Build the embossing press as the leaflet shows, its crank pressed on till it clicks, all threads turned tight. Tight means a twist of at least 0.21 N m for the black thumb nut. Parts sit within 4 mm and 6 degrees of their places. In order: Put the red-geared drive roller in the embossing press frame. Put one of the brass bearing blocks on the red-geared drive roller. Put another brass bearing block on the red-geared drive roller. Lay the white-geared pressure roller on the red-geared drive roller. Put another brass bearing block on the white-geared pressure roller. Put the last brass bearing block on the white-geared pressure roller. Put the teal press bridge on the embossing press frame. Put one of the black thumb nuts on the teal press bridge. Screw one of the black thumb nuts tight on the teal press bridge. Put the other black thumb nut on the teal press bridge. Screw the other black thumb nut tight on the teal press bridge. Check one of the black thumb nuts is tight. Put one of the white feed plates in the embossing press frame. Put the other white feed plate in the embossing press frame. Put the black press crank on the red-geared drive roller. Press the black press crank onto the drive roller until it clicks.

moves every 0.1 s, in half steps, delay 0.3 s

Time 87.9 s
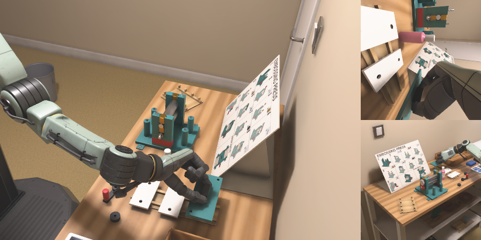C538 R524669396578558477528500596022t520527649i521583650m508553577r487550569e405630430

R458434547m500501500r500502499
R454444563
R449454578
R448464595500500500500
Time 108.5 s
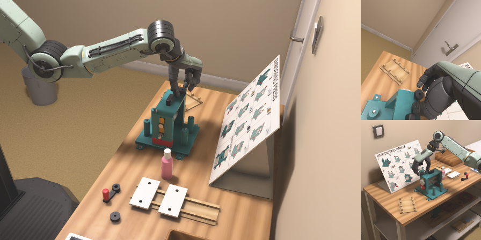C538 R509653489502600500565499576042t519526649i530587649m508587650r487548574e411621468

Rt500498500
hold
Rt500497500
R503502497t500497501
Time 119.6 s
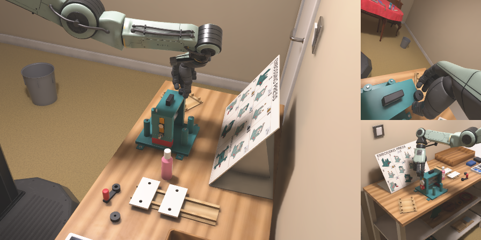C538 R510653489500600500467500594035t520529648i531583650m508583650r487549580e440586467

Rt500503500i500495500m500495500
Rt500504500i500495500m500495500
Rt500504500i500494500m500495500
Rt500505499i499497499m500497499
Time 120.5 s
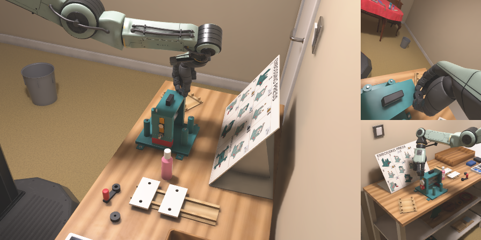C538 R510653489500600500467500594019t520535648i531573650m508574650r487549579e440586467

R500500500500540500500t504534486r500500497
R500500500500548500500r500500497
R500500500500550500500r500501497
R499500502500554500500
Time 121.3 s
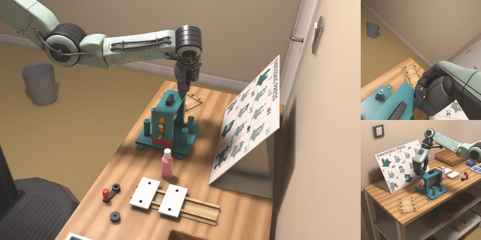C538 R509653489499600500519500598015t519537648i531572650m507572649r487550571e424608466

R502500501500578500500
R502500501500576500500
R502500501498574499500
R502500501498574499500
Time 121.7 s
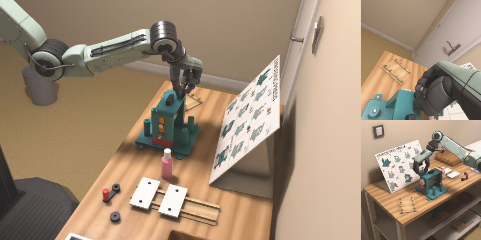C538 R509653489500600500569500572015t519537648i531572650m507572649r487550568e410622469

R502500501498574499500
R502500501498572499500
R503500499499572502500
R503500499499574502500
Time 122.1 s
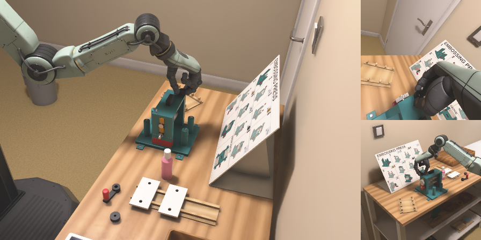C538 R509653489500600501597500523015t519537648i531572650m507572649r487551567e401628475

R503500499497574501500
R503500499497576501500
R503500499497578501500
R501500498497580501500t508535486r500501500
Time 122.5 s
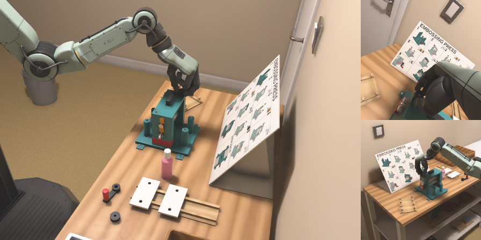C538 R509654489500600501595500468015t518537648i531572650m507572649r487551567e401628481

R501498498499574502500
R501498498498560504500
R499498497499540502500
R499498497499518502500t512535486m500483492
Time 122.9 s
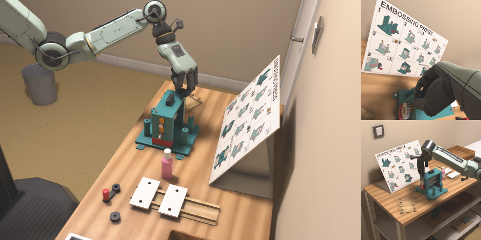C538 R510654489501600501561500421015t516538648i531571649m507572649r487551567e408622489

hold
hold
R497498497500520500500t514535485
R497498497500540500500
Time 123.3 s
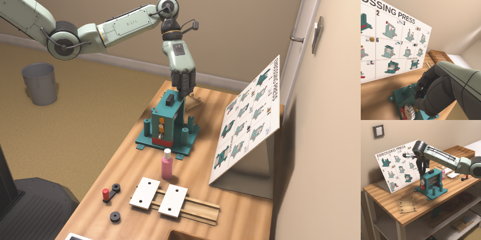C538 R510654489500600500534500406015t514538648i531570649m507573649r487552567e415616493

R499498497499546502500
R498498499499544502500t515535485i496483493
R496498498500528500500
hold
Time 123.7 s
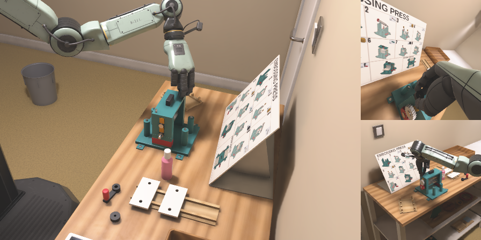C538 R510654489501600500520500402015t514538648i531570649m508573649r487552567e418612494

Rt517535485
R497498497501502503500
hold
hold
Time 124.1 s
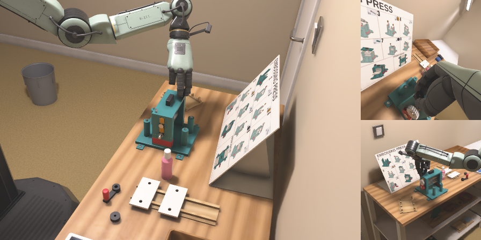C538 R510654489501600499500499400015t514538647i531570649m508573650r487552567e423607496

R496498498t514527490i497487495m499486494
Rt505510498i499495499m500495499
Rt499500500i500501500m501500500
Rt500499500m500501500
hold
Rt501500499i499501499m499501499
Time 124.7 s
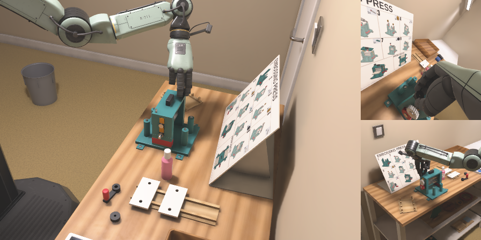C538 R510653489500600500500500400016t515537648i532570650m508574650r487552567e423606496

Rt501498500i499502500m500503500
Rt502495500i499508500m500506500r500499503
Rt504491500i499513500m500509500r500499506
Rt504492501i499513500m500509500r500499506
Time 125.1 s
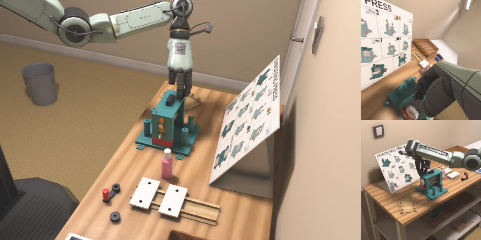C538 R510653489500600500499500400020t514534648i532573650m508575650r487552567e424606496

Ri500507500r500499507
Rt502499500r500499506
Rr500498505
Rt501501500
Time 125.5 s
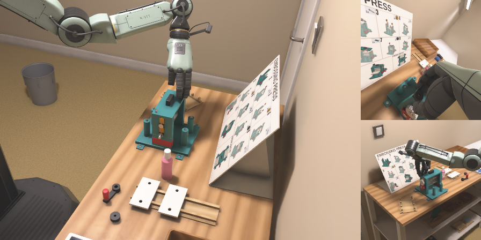C538 R509653489500600500499500400039t518527648i531585650m508584650r487551572e424606496

hold
Rr500500501
hold
Rt500498500i500501500m500502500
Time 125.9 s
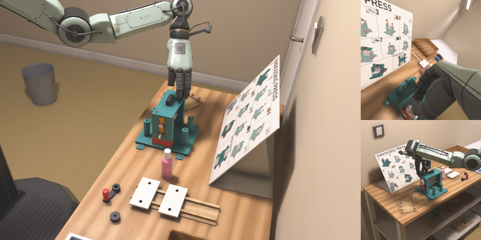C538 R509653489500600500499500400042t519526649i531587650m508587650r487548579e424606496

R500496500
R500492500501500498500
R499478497501500494500
R494468493500498489500
R490466483501492483500
R485468474500488478500
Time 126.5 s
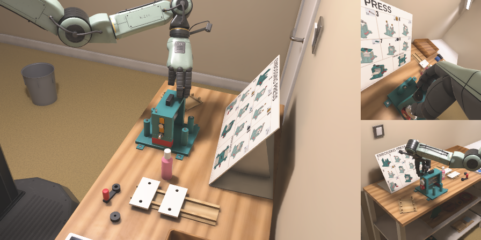C538 R510652489501600500499500400045t519524649i531588650m508588650r487549580e424606496

R481470468499486478500
R478478456496480479500
R473486441495474481500
R468490432494472482500
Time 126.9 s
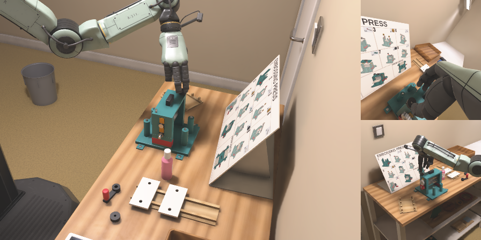C538 R508644485515599501506500400045t519524649i531588650m508589650r487549580e416614493

R463496419489468485500
R456508403486460487500
R452518393482454492500
R451526390478454495500
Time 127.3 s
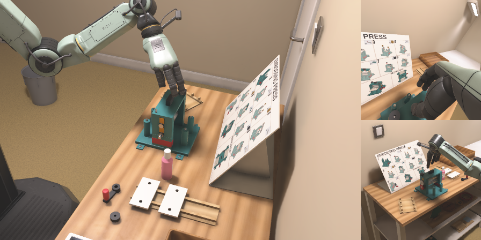C538 R502641472528596502525494403045t519524649i531588650m508589650r487549580e402627485

R453530391478456500500
R457534397480458502500
R459534402481460505500
R461536407482462507500
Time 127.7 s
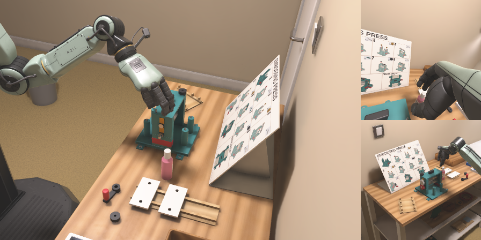C538 R492645448532595499556480420045t519524649i531588650m508589650r487549580e380638474

R463536413483464508500
R463538413485464509500
R465538413488464512500
R467540414489464515500
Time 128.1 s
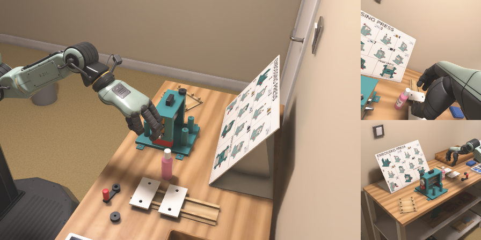C538 R483653427529596496578474444045t519524649i531588650m508589650r487549580e366641468

R466544412492462518500
R464550406496462524500
R467556410500462526500
R472560423503466523500
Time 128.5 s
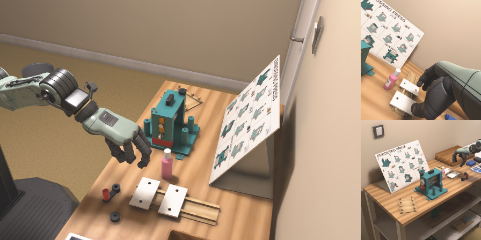C538 R475662408520598495593479470045t519524649i531588650m508589650r487549580e365641462

R480558444503476519500
R489548469502488512500
R494534489499494506500
R497520497499498502500
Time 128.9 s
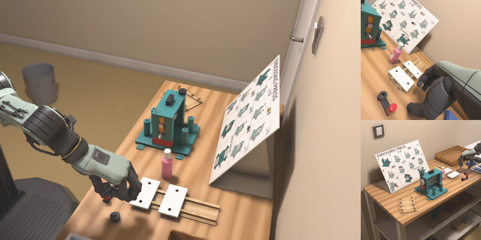C538 R467674390504600499600496497045t519524649i531588650m508589650r487549580e374636447

R500508500
hold
hold
R500502500
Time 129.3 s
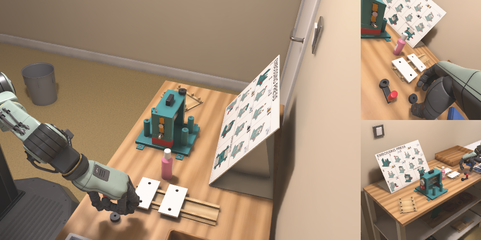C538 R466681387500600500600500501045t519524649i531588650m508589650r487549580e376634443

R500506500
R500516500
R503524499
R502528501
R500526500
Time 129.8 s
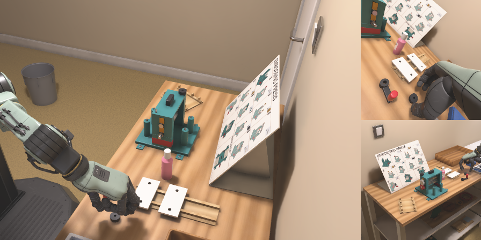C538 R466682387500600500600500501045t519524649i531588650m508589650r487549580e376635443

R500522500
R500518500
R500512500
hold
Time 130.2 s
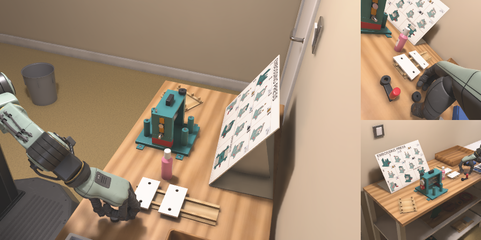C538 R466688387500600500600500501045t519524649i531588650m508589650r487549580e376635444

hold
hold
Rt500504500i500497500m500496500
Rt500505500i500496500m500495500
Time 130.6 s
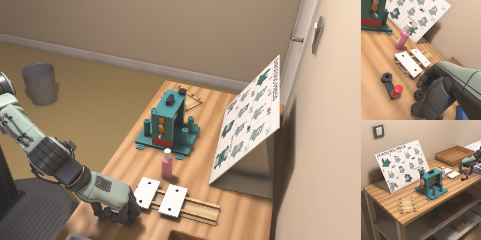C538 R466690387500600500600500501045t519524649i531588650m508589650r487549580e376635444

Rt500505500i500496500m500495500
Rt500504500i500496500m500495500
Rt500504500i500496500m500495500
Rt500504500i500496500m500495500
Rt500504500i500496500m500495500
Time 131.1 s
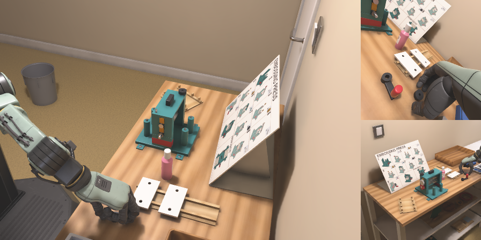C538 R466690387500600500600500501037t520528649i531585650m508584650r487549580e376635444

Rt500504500i500496500m500495500
Rt500504500i500496500m500495500
Rt500504500i500496500m500495500
Rt500499500i500496500m500499500
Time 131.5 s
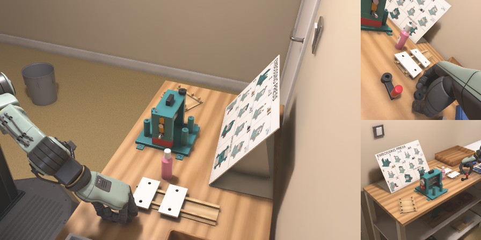C538 R466690387500600500600500501027t520533649i531580650m508578650r487549580e376635444

Ri500495500
Rt500507498i499499499m500497498r500500499
Rt501517495i499496498m500492497r500500497
Rt501518495r500500496
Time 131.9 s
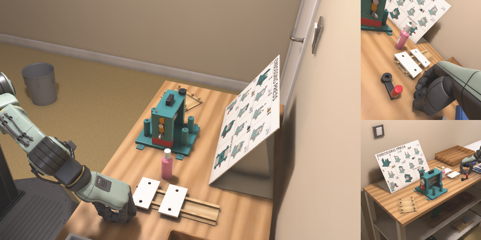C538 R466690387500600500600500501021t520535649i531576650m508574650r487549580e376635444

Rt501517496i499493498m500492497
Rt501517496i499492498m499491497r500500497
R500498500t501516496m499490496r500500497
R500492500t501516495r500500497
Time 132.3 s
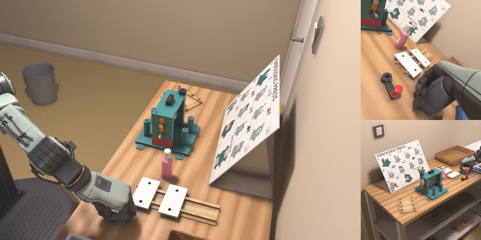C538 R466690387500600500600500501018t520537648i531575649m508573650r487549577e376635444

R499482502r500500497
R501468509499500497500r500501497
R505454519496500494500
R509444541492498488500r500501497
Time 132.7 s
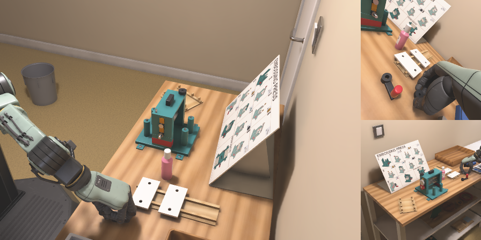C538 R466690387500600500600500501017t520538648i531575650m508573650r487549573e376635444

R515440567487494479500t501517495
R521442589486492477500t501519494i498491497m500489495r500501498
R526444602490490478500t501522493i498489497m500488495
R530446608496490483500t502523492i498489496m500487494r499502499
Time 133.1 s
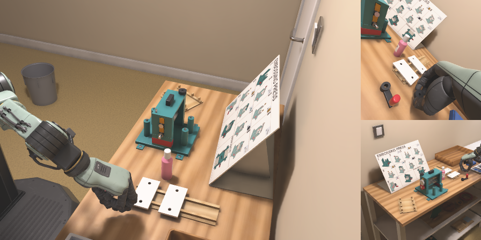C538 R467680391506600496600494501017t520538648i531575650m508573650r487550570e373637448

R532446609500490489500
R533446607502490494500
R533446607504490500500
R533444607507490505500
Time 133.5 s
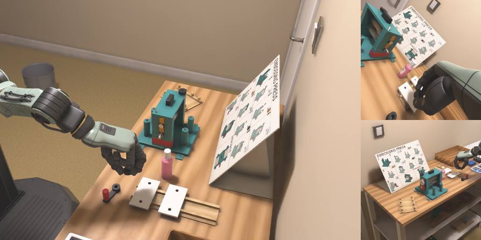C538 R473667412521597489597480509017t520538648i531574650m508573650r487551568e366641460

R534444608507490509500
R534448604508490517500
R535454596509490525500
R530468578506492527500
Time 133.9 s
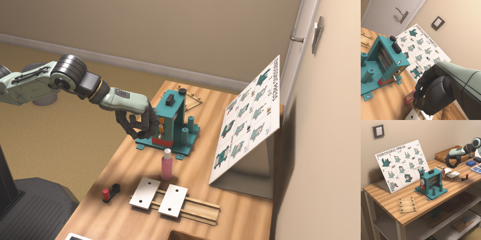C538 R481655436523597493597479515016t521538648i531574649m508573650r486552568e368641464

R522490555504494521500
R513508531504496515500
R503518512t500520493i498491497m499489495
R499518502t500517495i498492498m499490496
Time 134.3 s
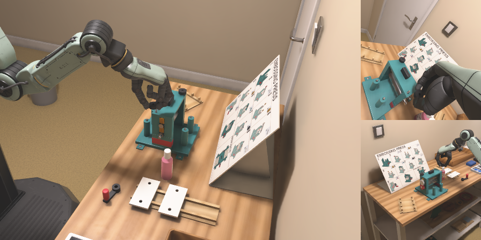C538 R487646457507600498598494521016t521538648i531574649m508573650r486552568e384636464

R500510500t500515495i498493498m499491496
hold
R500502500
hold
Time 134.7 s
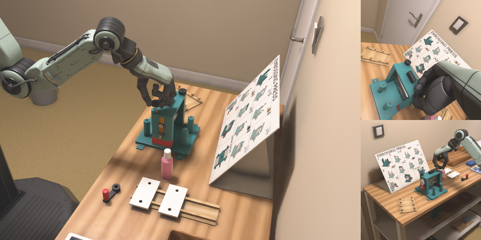C538 R488648462500600500597500522017t520538648i531575649m508573650r486552568e388635465

hold
hold
R501500498
R501502498
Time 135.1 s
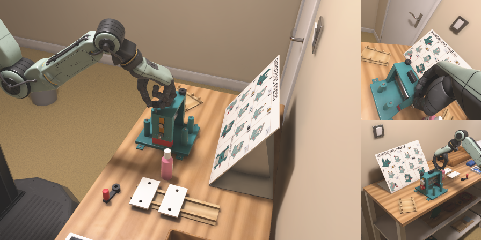C538 R488649462500600500597500522017t520538648i530575650m507573650r486552568e387635465

R501504498499500497500
R499506497500500496500
R498508499
R500510500499502497500
R502512501
